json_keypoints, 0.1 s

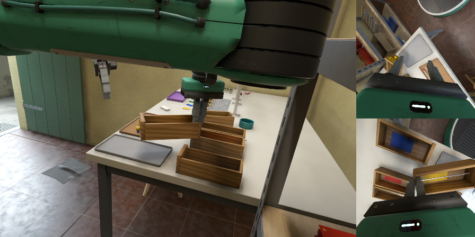R 491 -490 122, 0 0 -100, -60 80 0, 6. L 450 -195 160, -28 -41 -87, 66 58 -49, 66. Camera -102 -657 358, 87 34 -36, 39 -92 9
{"right": {"points": [491.1, -489.9, 241.9, 498.5, -500.8, 121.9, 482.6, -479.8, 121.9]}, "left": {"points": [483.7, -145.0, 263.4, 477.9, -170.0, 138.5, 421.7, -219.4, 180.6]}}

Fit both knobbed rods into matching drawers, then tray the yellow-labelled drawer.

{"right": {"points": [474.0, -467.2, 242.6, 477.7, -475.4, 122.5, 467.8, -457.7, 122.7]}, "left": {"points": [508.0, -102.6, 277.4, 507.8, -119.3, 151.0, 449.3, -170.8, 187.1]}}
